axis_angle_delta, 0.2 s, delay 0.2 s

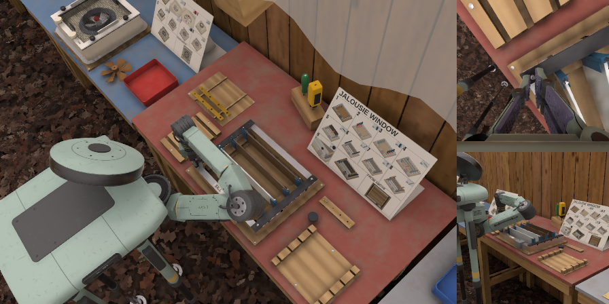R 446 91 77, 1 1 -100, 87 -49 1, 8. Base. Camera 140 -767 1520, 25 47 -85, 77 -63 -12

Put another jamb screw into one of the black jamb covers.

position: 0.1 -0.1 -0.1; rotation: 0.32 -0.93 -0.18 0.1; gripper: 2.3
